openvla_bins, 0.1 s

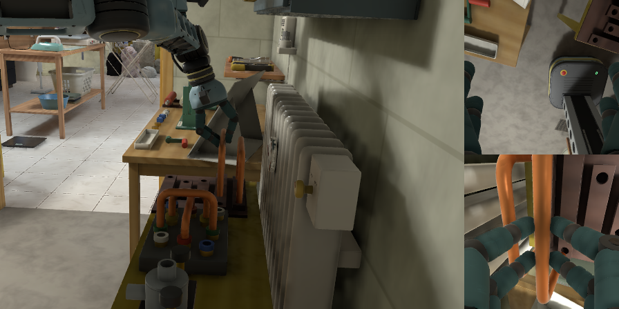R -22 -39 1032, 32 91 28, -95 30 9, 9, tips 19 -12 130, 19 13 130, -19 13 130, -19 -12 130. L -158 -295 1194, -6 95 29, 28 30 -91, 112, tips 19 66 131, 19 -66 131, -19 -66 131, -19 66 131. Base. Camera 1119, 6 -95 -30

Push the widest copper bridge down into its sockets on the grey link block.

126 124 113 128 121 126 0 128 128 128 128 128 128 128 128 128 128 128 128 128 128 128 128 128 128 255 128 128 128 128 128 128 128 128 128 128 128 128 128 128 128
